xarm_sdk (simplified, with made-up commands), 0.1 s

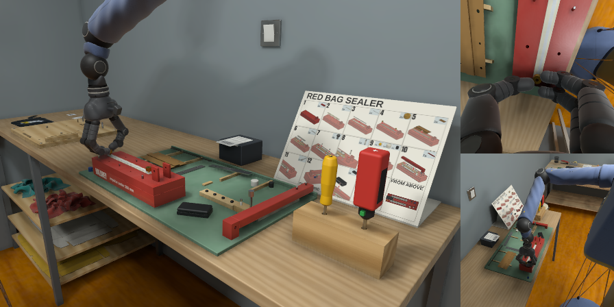R 532 162 82, 5 2 -100, -94 -33 -5, 7, tips 0 -17 158, 15 14 160, -15 12 159. Camera 260 -917 406, 54 79 -30, 82 -57 0
arm.set_servo_cartesian([531.8, 162.1, 82.1, -177.1, -0.1, -70.6])
arm.set_gripper_position(41)
arm.move_thumb(0.0, -16.8, 158.0)
arm.move_index(15.2, 14.2, 159.8)
arm.move_middle(-15.2, 12.1, 159.2)

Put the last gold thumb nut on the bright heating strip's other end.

arm.set_servo_cartesian([532.2, 162.0, 78.9, -177.1, -0.1, -70.6])
arm.set_gripper_position(32)
arm.move_thumb(0.0, -16.5, 157.1)
arm.move_index(15.2, 12.2, 158.8)
arm.move_middle(-15.2, 12.0, 159.2)
